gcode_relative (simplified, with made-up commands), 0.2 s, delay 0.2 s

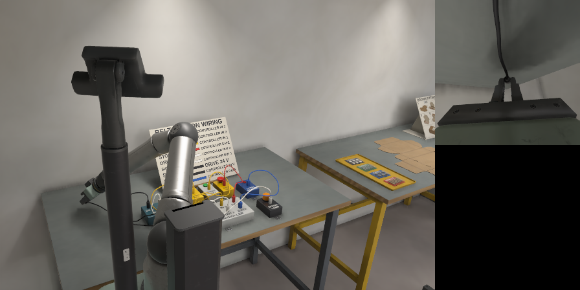R 666 121 46, 55 43 -72, -62 78 0, 13. Base. Camera -748 308 882, 80 -46 -39, -49 -87 3

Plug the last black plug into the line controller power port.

G91 G1 X0.5 Y0.8 Z10.3 A-4.1 B5.0 C-0.7 S0.0
